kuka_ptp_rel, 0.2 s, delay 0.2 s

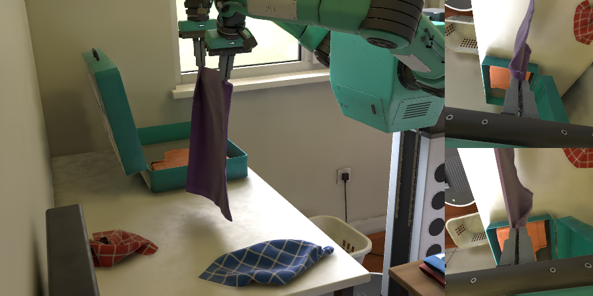R joints 132 33 -117 95 -56 87 -38, 577 -174 1222, 0 0 -100, 100 -1 0, 2. L joints 117 30 -98 94 126 -72 -30, 577 27 1220, -1 -42 -91, 100 -2 0, 3. Torso joints 654. Base. Camera 1011 1218 1460, -31 -89 -33, -94 35 -4

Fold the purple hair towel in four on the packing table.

R: GRIP(0.2)
L: GRIP(5.8)
